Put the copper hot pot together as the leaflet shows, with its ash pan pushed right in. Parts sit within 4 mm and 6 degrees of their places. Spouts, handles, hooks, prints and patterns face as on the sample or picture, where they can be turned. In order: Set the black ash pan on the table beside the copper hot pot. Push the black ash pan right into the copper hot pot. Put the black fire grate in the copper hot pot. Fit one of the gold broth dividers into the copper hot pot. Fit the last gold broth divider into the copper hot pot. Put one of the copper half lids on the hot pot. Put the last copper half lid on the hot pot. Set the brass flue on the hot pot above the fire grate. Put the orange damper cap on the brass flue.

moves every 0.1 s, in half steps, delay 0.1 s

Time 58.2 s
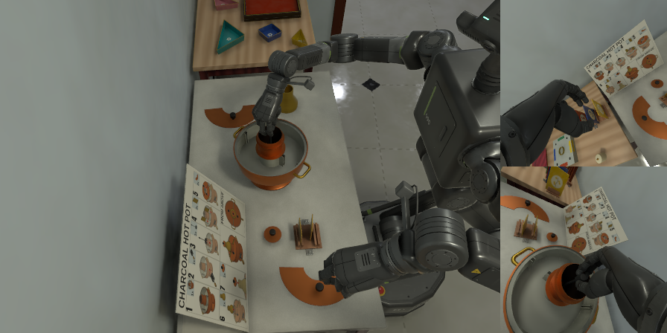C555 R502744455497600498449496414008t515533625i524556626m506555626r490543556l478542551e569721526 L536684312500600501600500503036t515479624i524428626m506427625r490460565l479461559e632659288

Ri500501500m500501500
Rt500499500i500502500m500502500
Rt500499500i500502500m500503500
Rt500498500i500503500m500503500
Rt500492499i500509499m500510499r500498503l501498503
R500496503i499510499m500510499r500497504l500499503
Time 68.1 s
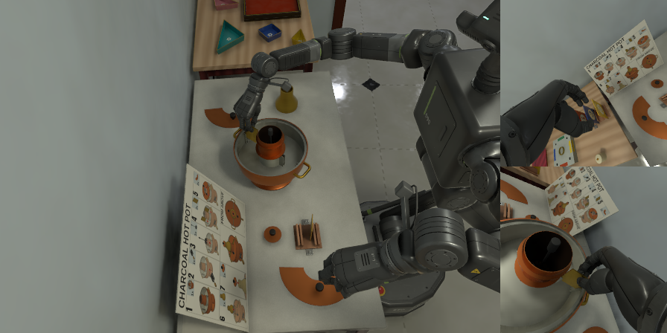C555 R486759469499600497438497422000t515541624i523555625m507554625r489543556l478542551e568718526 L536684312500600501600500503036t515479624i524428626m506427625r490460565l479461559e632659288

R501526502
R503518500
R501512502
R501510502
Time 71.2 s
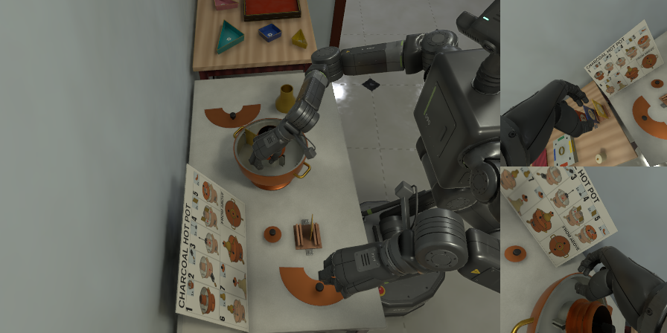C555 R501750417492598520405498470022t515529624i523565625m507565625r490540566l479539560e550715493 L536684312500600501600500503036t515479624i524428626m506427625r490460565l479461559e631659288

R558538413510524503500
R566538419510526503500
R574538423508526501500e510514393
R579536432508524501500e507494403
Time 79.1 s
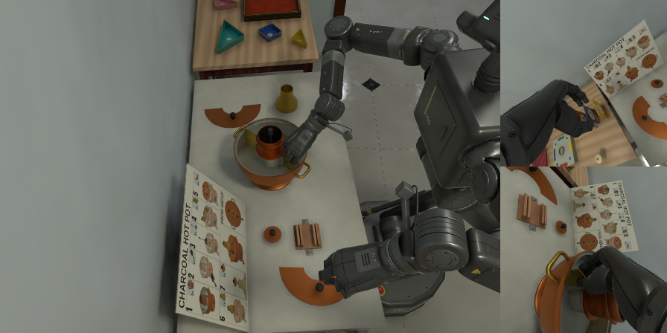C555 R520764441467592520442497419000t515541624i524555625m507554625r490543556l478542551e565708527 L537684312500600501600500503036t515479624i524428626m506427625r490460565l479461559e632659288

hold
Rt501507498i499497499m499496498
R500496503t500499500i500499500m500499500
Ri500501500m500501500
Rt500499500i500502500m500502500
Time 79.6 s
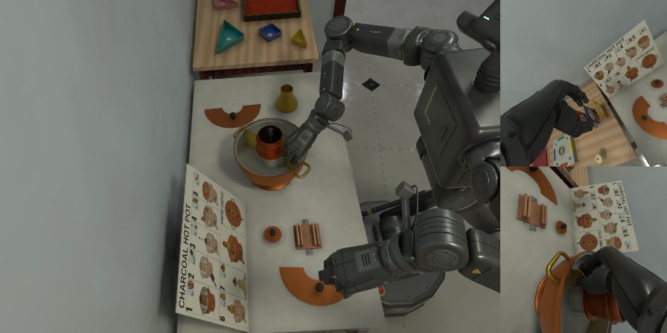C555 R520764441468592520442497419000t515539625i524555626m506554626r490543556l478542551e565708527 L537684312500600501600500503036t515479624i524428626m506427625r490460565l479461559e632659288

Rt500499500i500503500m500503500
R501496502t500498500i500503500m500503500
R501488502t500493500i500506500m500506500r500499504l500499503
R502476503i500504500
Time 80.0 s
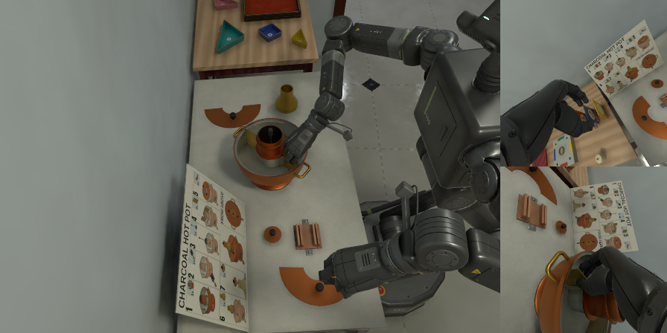C555 R520763441467592520442497419005t515538625i524559625m507558626r490543556l478542551e565707527 L537684312500600501600500503036t515479624i524428626m506427625r490460565l479461559e632659288

R504462505r500498507l501498506
R509452511m500501500
R519442521500502500500t500494500i500505500m500505500r499500503l500500503
R527434537500504500500t500489500i500510500m500511500r500500502l500500502
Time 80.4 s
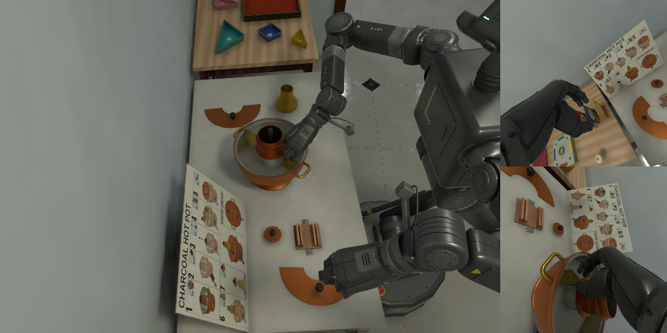C555 R522754442467592520441497419017t515531625i524563625m506563626r490541563l479539557e566703530 L536684312500600501600500503036t515479624i524428626m506427625r490460565l479461559e632659288

R525436557501506502500r500500502l500500502e536456545
R516446574503508500500i500506500m500506500
R499466592503510500500r500500502
R485484604504512502500r500499501
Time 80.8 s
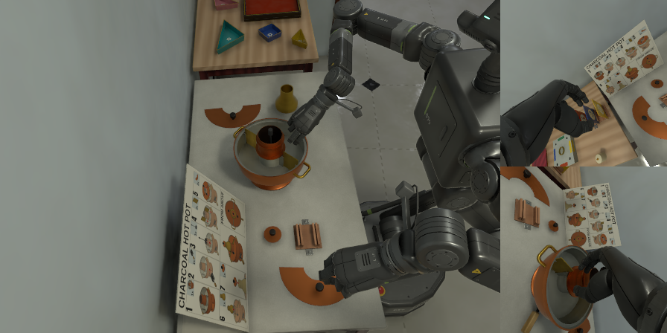C555 R525743454468592523438497422036t515522625i524572625m507573626r490541565l478539559e576695541 L537684312500600501600500503036t515479624i524428626m506427625r490460565l479461559e632659288

R470504608504510502500
R462518604503510500500
R456530602501508502500
R453534599501508502500
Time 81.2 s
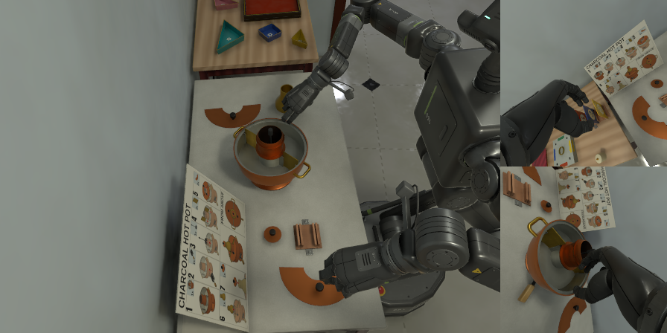C555 R519745476469591527432498427036t515521625i524572625m507573626r490540566l478539559e590694550 L537684312500600501600500503036t515479624i524428626m506427625r490460565l479461559e632659288

R449538597501508502500
R445538592504508502500
R443542589504508502500e508502504
R437542585502508503500e492498496
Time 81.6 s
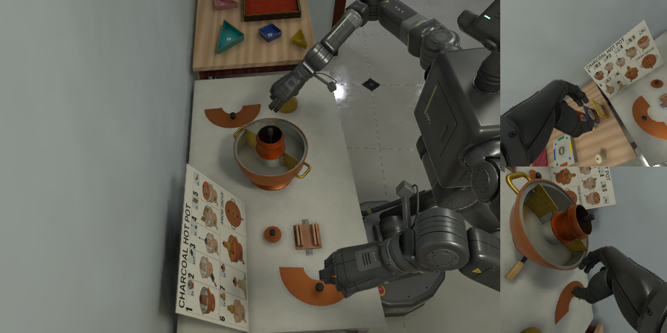C555 R509753495469590530428499430036t515521625i524572625m507573626r490540566l478539559e595695552 L537684312500600501600500503036t515479624i524428626m506427625r490460565l479461559e632659288

R430544579502512503500e480508491
R424546568504516502500e465520482
R418552555507518502500e449526471
R414554546505520503500e436528461
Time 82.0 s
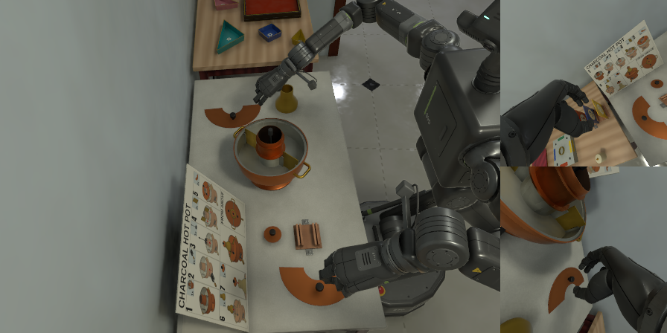C555 R494762511471589535422500437036t515521625i524572625m507573626r490540566l478539559e588698549 L537684312500600501600500503036t515479624i524428626m506427625r490460565l479461559e632659288

R412560537505518503500
R412564531505516503500
R417570525504510502500
R427568520
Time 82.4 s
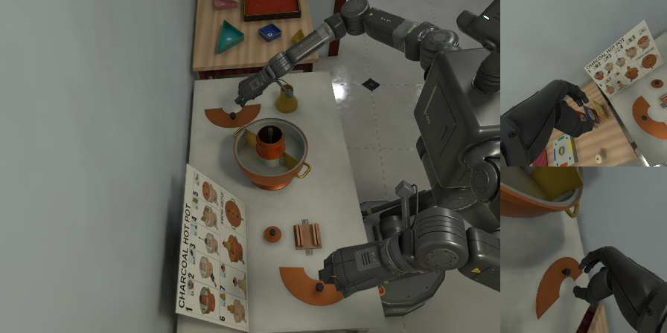C555 R477775519475587541415500447036t515521625i524572625m507573626r490540566l478539559e574705538 L536684312500600501600500503036t515479624i524428626m506427625r490460565l479461559e632659288

R440560514501502502500
R455548510
R471534505
R481522502
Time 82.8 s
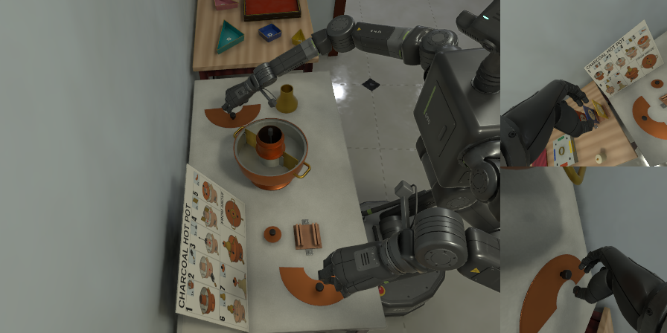C555 R464788523475587543414501448036t515521625i524572625m507573626r490540566l478539559e566711527 L536684312500600501600500503036t515479624i524428626m506427625r490460565l479461559e632659288

hold
R497502500
R501500502
hold
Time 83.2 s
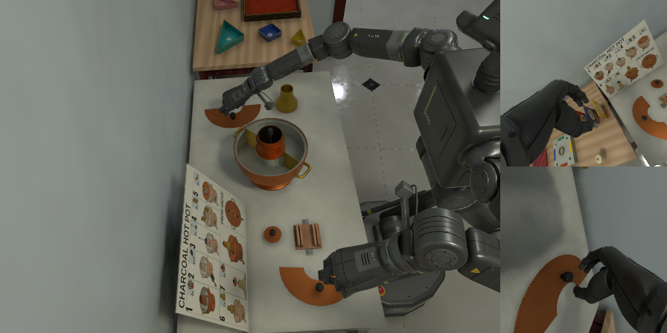C555 R463789523475587543414500448036t515521625i524572625m507573626r490540566l478539559e564712525 L536684312500600501600500503036t515479624i524428626m506427625r490460565l479461559e632659288

hold
hold
R503508500500502500500
R504520499
R503532498
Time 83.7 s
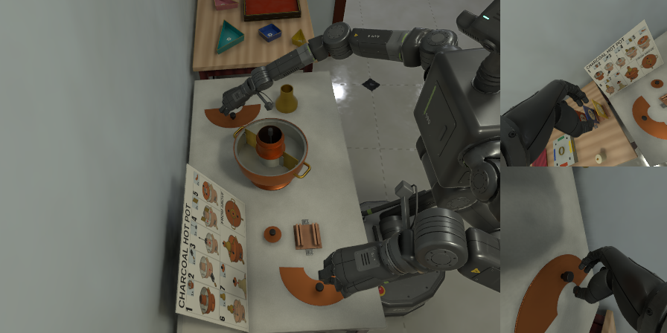C555 R464790523475587543414501449036t515521625i524572625m507573626r490540566l478539559e564713524 L536684312500600501600500503036t515479624i524428626m506427625r490460565l479461559e632659288

R502534499t500504500i500497500m500496500
R503530500t500506500i500495500m500494500
R503520500t500506500i500495500
R501510502501502502500t500505500i500495500m500494500
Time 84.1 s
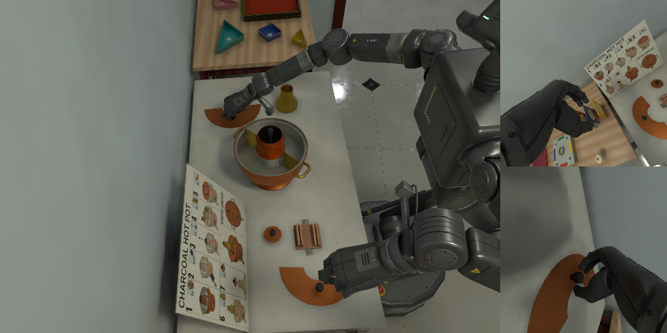C555 R464797523475587543414501449028t515525625i524569626m507568626r490540566l478539559e564717521 L536684312500600501600500503036t515479624i524428626m506427625r490460565l479461559e632659288

Rt500505500i500495500m500494500
Rt500505500i500495500m500494500
Rt500501500i500499500m500499500
Rt501508498i499496499m500496498r500500499
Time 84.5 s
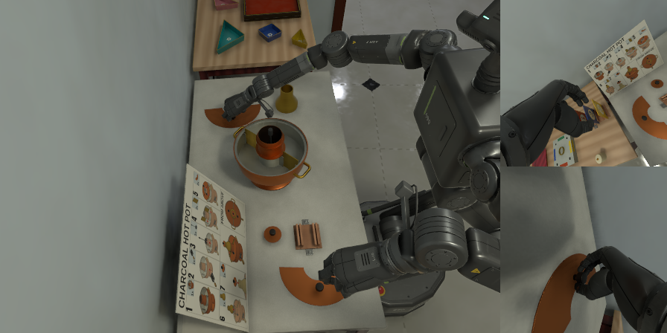C555 R464798523475587544414500450020t515529625i524565626m507563626r490540565l478539559e563718521 L536684312500600501600500503036t515479624i524428626m506427625r490460565l479461559e632659288

Rt501517494i499492497m499492496r500500497l500500498
Rt502522492i498489496m499489495l501500497
Rr500500497
Rt502521493i498488497m500489496r500500497l501501498
R500490500r500500497l501500498
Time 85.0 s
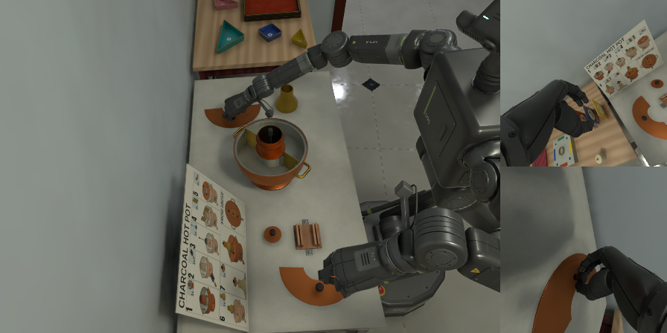C555 R464798523475587544414501450018t515531624i523564625m506563625r490540562l479540556e564718521 L536684312500600501600500503036t515479624i524428626m506427625r490460565l479461559e632659288

R500480500r500500497l500500498
R504470499498496501500e506476523
R513464497498488501500m499489495r500501497l500500498
R523456494500478500500
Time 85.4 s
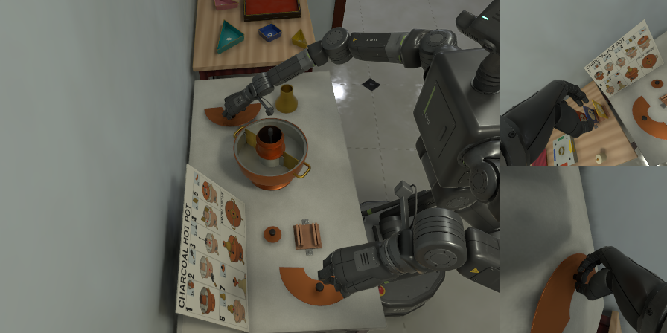C555 R465794522473587542415500447018t515530624i524564626m506562626r491540559l479540554e565714525 L536684312500600501600500503036t515479624i524428626m506427625r490460565l479461559e631659288

R532448492500470500500l500501498
R540440489500466500500
R547434488500464500500r499501499
R550428486500462500500
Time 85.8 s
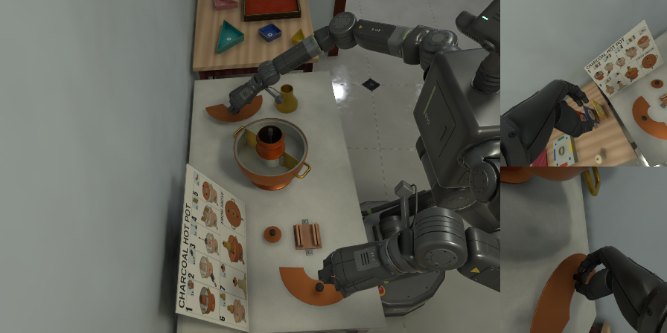C555 R472783520465587535429500429017t515530624i524564626m506562626r490541557l478541552e572706536 L536684312500600501600500503036t515479624i524428626m506427625r490460565l479461559e632659288

R553426486500462500500l500501499
R554430485499460498500r500501499
R554434488499460498500
R553438489498458501500
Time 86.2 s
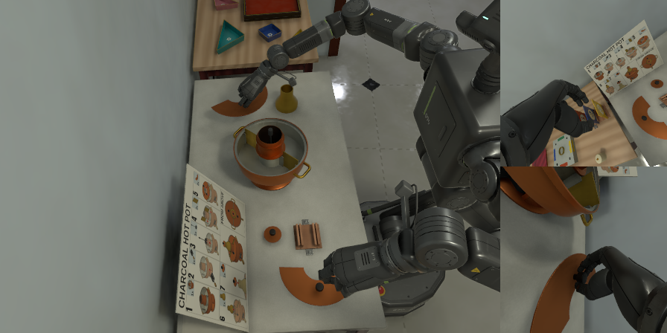C555 R482769517457587524451500413017t516530624i524564626m506562625r490542556l478542551e583701545 L536684312500600501600500503036t515479624i524428626m506427625r490460565l479461559e632659288

R551444490498458501500
R549448491500458500500
R548452493500460500500
R547456496500460500500
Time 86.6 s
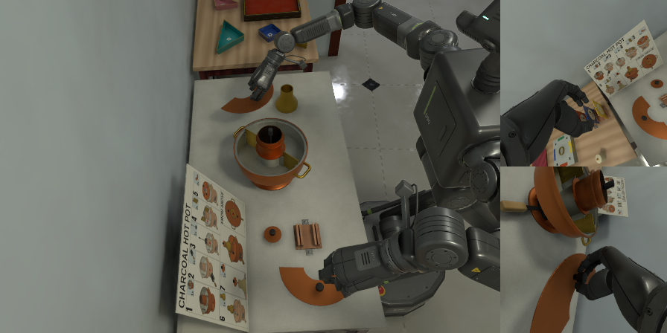C555 R493758514450586509482500402017t516530624i524564626m506562625r490542556l478542551e591699550 L536684312500600501600500503036t515479624i524428626m506427625r490460565l479461559e632659288

R547460498499460498500e519484511
R546464500499460498500
R543470499500460500500
R543476499500460500500t500521493r500501500
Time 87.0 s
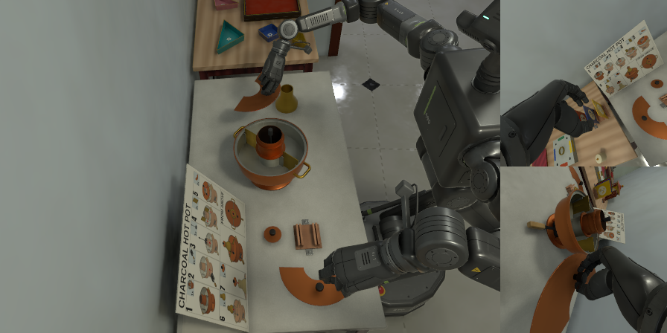C555 R501752514450586497506500400017t516530624i524564626m506562625r490542556l478542551e595697552 L537684312500600501600500503036t515479624i524428626m506427625r490460565l479461559e632659288

R541478500500460500500
R538482503499460498500
R539486505499460498500
R538490503500460500500
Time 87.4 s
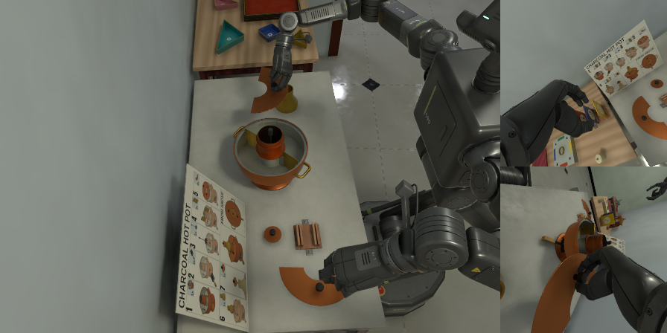C555 R510749514453587482534499406017t515530624i524564626m506562626r490543556l478542551e596697552 L537684312500600501600500503036t515479624i524428626m506427625r490460565l479461559e632659288

R536492500500460500500
R532494495500460500500
R530496489502460499500
R526496484502462499500
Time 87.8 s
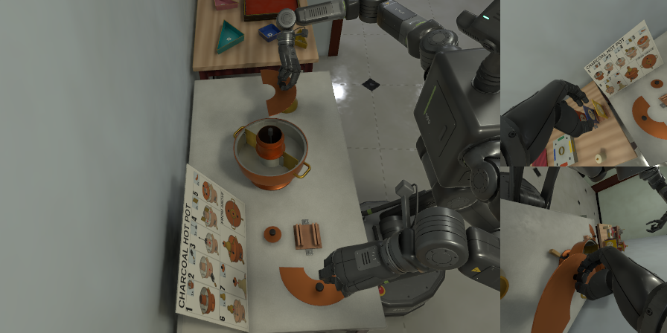C555 R518748512461587469562500422017t515530624i524564626m506562626r490543556l478542551e594697551 L537684312500600501600500503036t515479624i524428626m506427625r490460565l479461559e632659288

R523496477500466500500e481496492
R518498468500466500500
R518502452500462500500
R512506437500462500500
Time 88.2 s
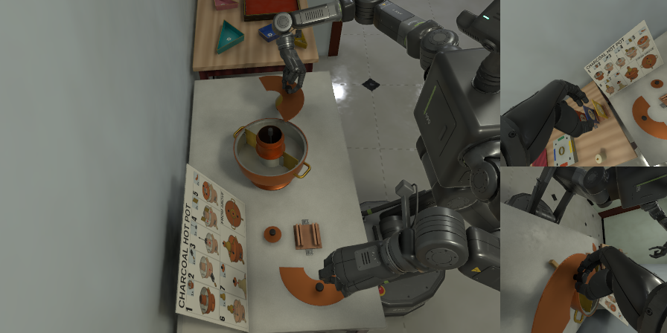C555 R521749506469587461578500438017t515530624i524564626m506562626r490543556l478542551e589698549 L537684312500600501600500503036t515479624i524428626m506427625r490460565l479461559e632659288

R505508422500462500500
R494510413500462500500
R489514406500462500500e433512451
R485514410500468500500
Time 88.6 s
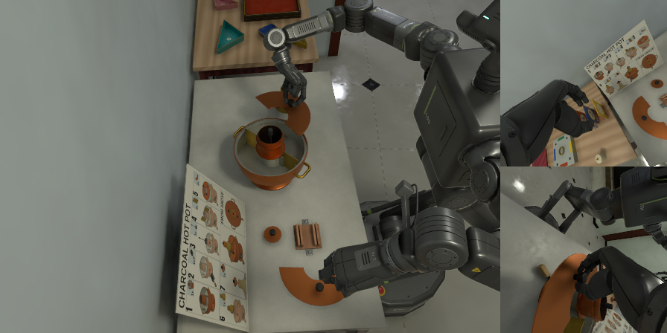C555 R521751488481587454592500461017t515530624i524564626m506562626r490543556l478542551e577701541 L536684312500600501600500503036t515479624i524428626m506427625r490460565l479461559e632659288

R484512426500476500500
R488508446500482500500
R492504468500488500500
R496500482498494501500
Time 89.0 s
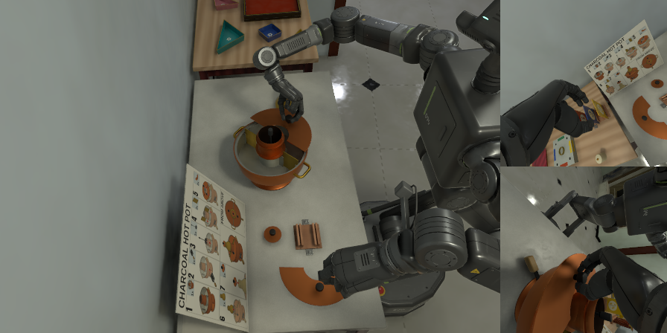C555 R519754475488587452597500475017t515530624i524564626m506562625r490543556l478542551e568703532 L536684312500600501600500503036t515479624i524428626m506427625r490460565l479461559e632659288

R501498494498498501500
hold
hold
hold
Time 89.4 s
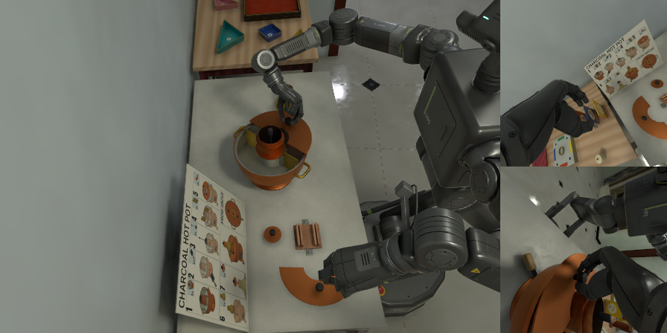C555 R519754474488586451597500476017t515530624i524564626m506562626r490543556l478542551e567703532 L536684312500600501600500503036t515479624i524428626m506427625r490460565l479461559e632659288

R495502497498500501500
R490508490498500504500
R487510487498500504500
R487508487498500504500
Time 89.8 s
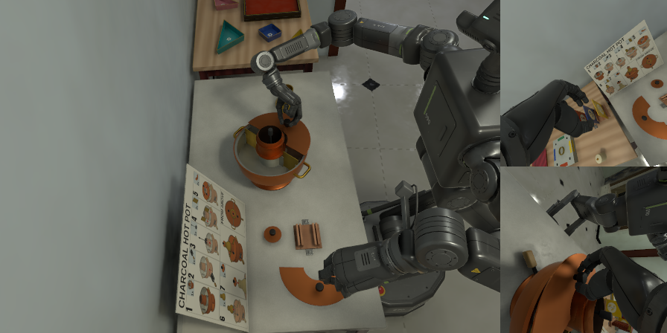C555 R516756472486586450597501476017t515530624i524564626m506562626r490543556l478542551e566704530 L536684312500600501600500503036t515479624i524428626m506427625r490460565l479461559e632659288

R489506486
R490504487
R493506491
R495508494
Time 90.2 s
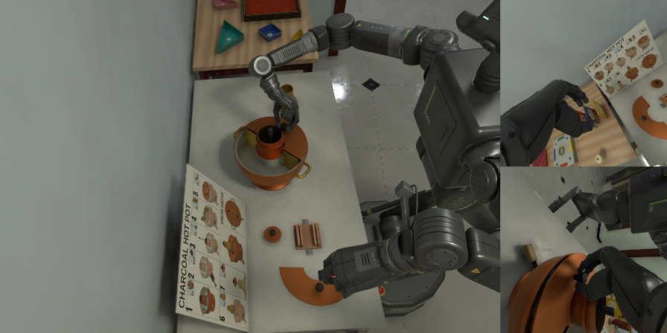C555 R514758470486585450597502476017t515530624i524564626m506562626r490543556l478542551e564705528 L536684312500600501600500503036t515479624i524428626m506427625r490460565l479461559e632659288

R498512497
R500512500
R501512502
R501510502
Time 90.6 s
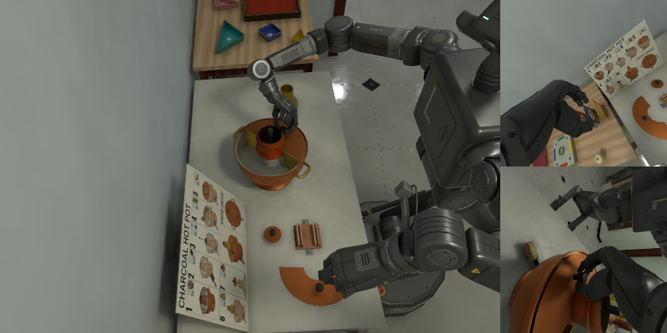C555 R514761469486585450597502476017t515530624i524564626m506562626r490543556l478542551e564707527 L536684312500600501600500503036t515479624i524428626m506427625r490460565l479461559e632659288

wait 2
Rt500516495i499491497m500493497
R501498502t500506499i500497499m500497499 L501500502
Rt500499500i500501500m500501500 L501508504
Rt500499500i500502500m500501500 L502520509
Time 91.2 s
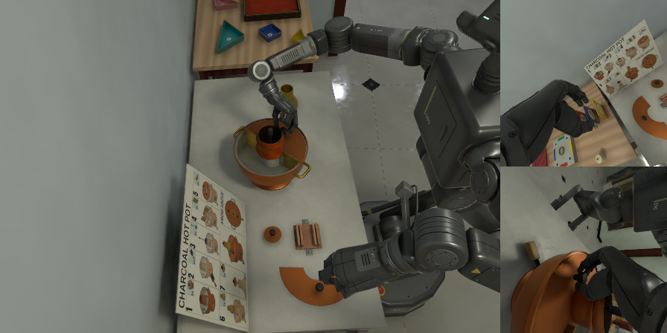C555 R514761469486585450597502476019t514529625i524564626m506562626r490543556l478542551e564707526 L536684312500600501600500503036t515479624i524428626m506427625r490460565l479461559e632660288

R501498502t500499500i499502500m500502500 L501540514
R501496502t500498500i500502500m500502500 L501562520
R504488505t500495500i500505500m500506500r500499501l500499501e502488506 L501582524499502498500
R509476508t500495500i500505500m500506500r500498504l500500503 L501596527
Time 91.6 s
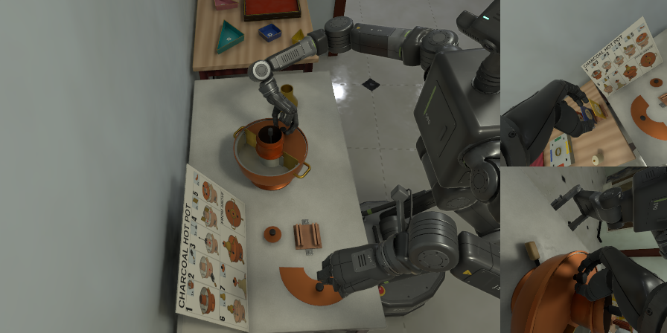C555 R514761469486585450597502476024t515527625i523566626m506565626r490543556l478542551e564706527 L536695315500600501600500503036t515479624i524428626m506427625r490460565l479461559e631667286

R515460516r500499504l500499503 L501602530498502501500
R517450522t501500500i500500499m500501500r500499507l501497504 L502604532
R515456519502506499500t501495500i500505500m500505500l501498505 L502602532500502500500e493562491
R510472513505512496500t500490500i500510500m500511500r500499505l500500503 L501604530500502500500e492540496
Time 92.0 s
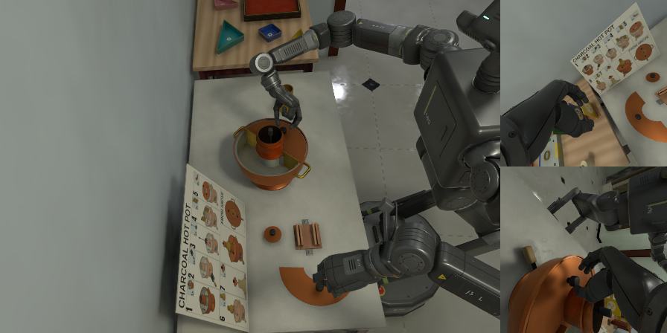C555 R516753473485585450597502476032t515523625i523570625m506570626r490541562l478539555e567703532 L536716321500600500600500502036t515479624i524428626m506427625r490460565l479461559e629681283

R506484511506520495500t500485499i500515500m500515499l500501503 L501602530500502500500e490542497
R504488515509528493500t500487500i500513500m500513500l500500502 L501604530500502500500e487568500
R507492525511534491500i500508500e524486527 L501604530500502500500
R506492533513536490500t500496500i500503500m500503500 L501602530
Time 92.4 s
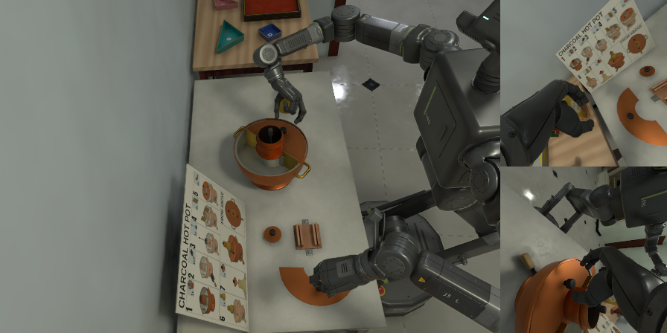C555 R518750476481589460590500457065t515507625i524587625m506587626r490540566l478539559e571701536 L536740328500600500600500500036t515479624i524428626m506427625r490460565l479461559e626694283

R506498546513536490500 L501604530498502501500
R505504555511536488500 L501606530
R504508566510536487500 L501602530500502500500
R504512576510538487500 L501602530500502500500
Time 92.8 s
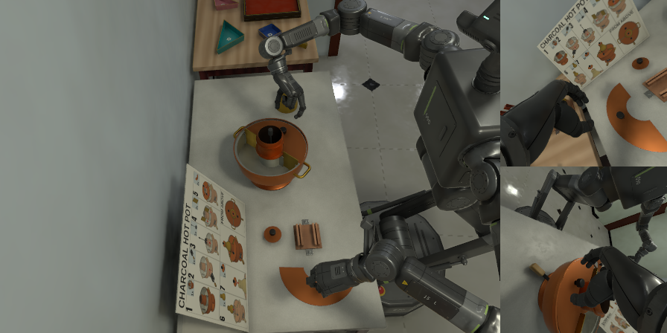C555 R519750487480594472576497435066t515506624i524587625m506588625r490540566l478539560e577699541 L536762334500600500600500499036t515479624i524428626m506427625r490460565l479461559e625712287

R504518586509538485500 L501600527
R505522593507536487500 L501592524498502501500
R505524596507532487500e526496517 L502576522
R502524593506530488500e521492514 L501560517500502500500
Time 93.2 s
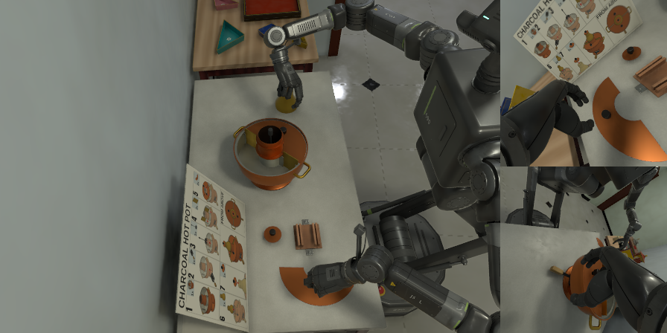C555 R519754504483597481559495420066t515506624i524587625m506588625r490540566l478539560e584699546 L537780338500600499600500497036t515479624i524428626m506427625r490460565l479461559e625726292

R501520576504526489500 L500540510
R501514556504522492500 L499526506
R502506532502514493500 L500510503
R501504517502510496500
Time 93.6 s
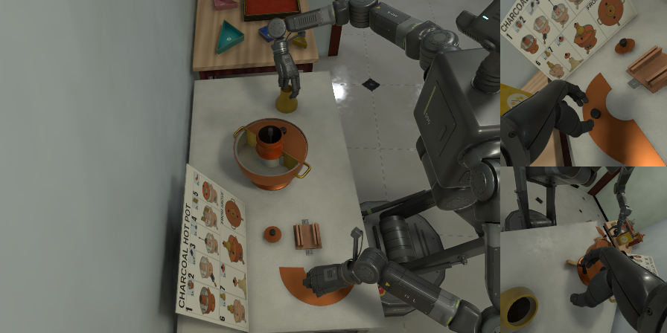C555 R520759519488598487543493410066t515506624i524587625m506588625r490540566l478539560e586698547 L536788341500600500600500497036t515479624i524428626m506427625r490460565l479461559e625731295

R501502507
hold
hold
hold
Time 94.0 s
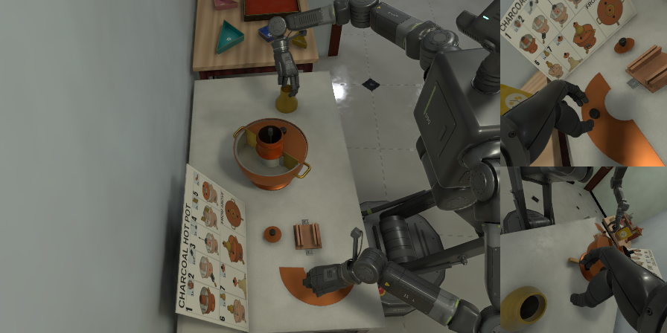C555 R520759520488598487541493409066t515506624i524587625m506588625r490540566l478539560e586698548 L537788341500600500600500497036t515479624i524428626m506427625r490460565l479461559e626731295

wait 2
R500498497 L498500497
hold
R499498498
R499498498
hold
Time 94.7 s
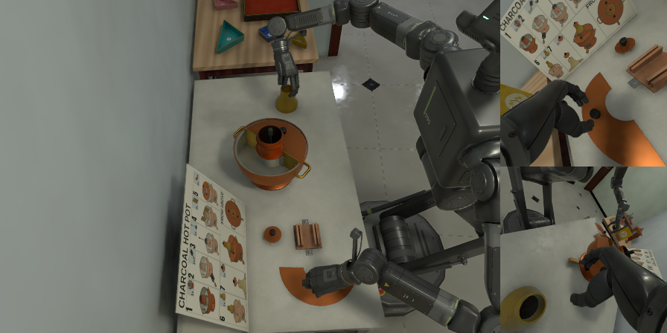C555 R520759520488598487541493409066t515506624i524587625m506588625r490540566l478539560e586698547 L536788340500600500600500497036t515479624i524428626m506427625r490460565l479461559e625731295

hold
L500510500
L500522500
L501532502
L501534502t500496500i500504500m500503500
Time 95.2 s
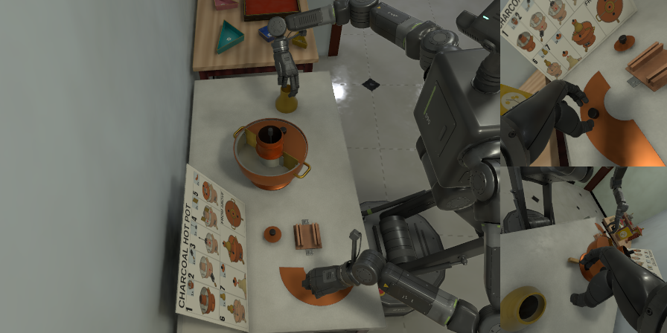C555 R520759520488598487541493409066t515506624i524587625m506588625r490540566l478539560e586698547 L536793341500600500600500497036t515479624i524428626m506427625r490460565l479461559e626733296

L500532500t500494500i500506500m500505500
L500524500i500506500
Lt500495500i500506500m500505500
Lt500496500i500506500m500505500
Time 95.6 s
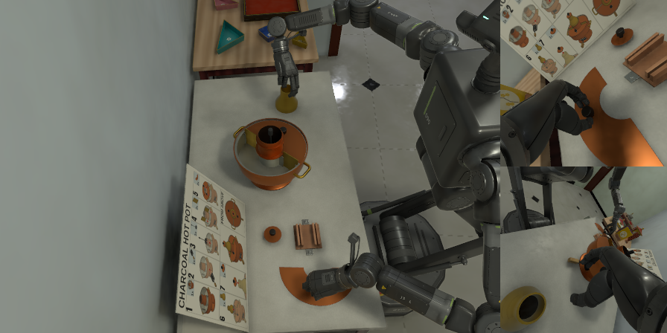C555 R520759520488598487541493409066t515506624i524587625m506588625r490540566l478539560e586698547 L536797341500600500600500497023t515472625i524435626m506433625r490460565l479461559e626736298

Lt500496500i500506500m500505500
Lt499500500i500501499m500505500
Lm500505500
Lt500498499i500503499m500501500
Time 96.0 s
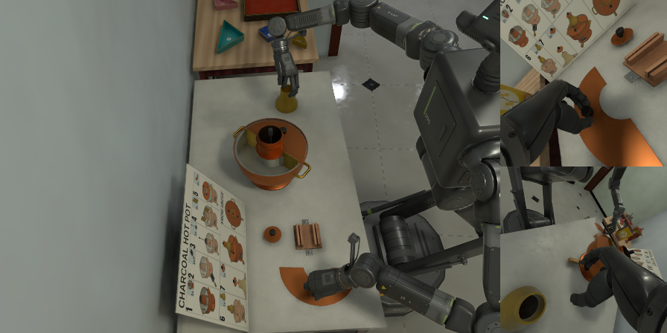C555 R520759520488598487541493409066t515506624i524587625m506588625r490540566l478539560e586698547 L536797341500600500600500497021t515473625i524437625m507438626r490460565l479461559e626736298

Lt501489498i499507499m500502499l500500499
Lt502482495i499510498m499505497r500500497l500500497
L500490500t502482495m499506497l501500497
L498480501i498510497m500507497r500500497
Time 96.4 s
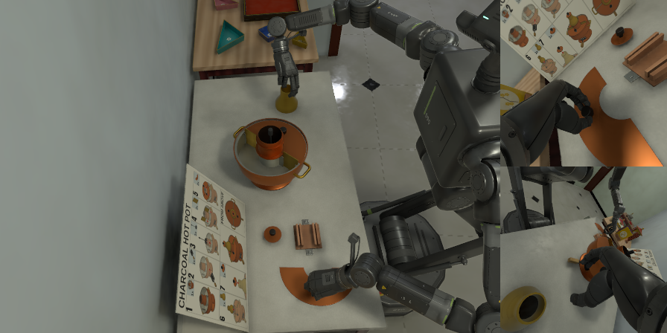C555 R520759520488598487541493409066t515506624i524587625m506588625r490540566l478539560e586698547 L536797341500600500600500497017t515471624i525438626m506438625r490460563l479461557e626735298

L493472508501502502500t502482495i498511497m500507497r500500497l501499498
L486470518501504502500t502480494i498512496m500508497l501500498
L474464538500508500500t502478492i498513495m499509496r500500497l500500498
L464456557500512500500t502478492r500500497l500500498
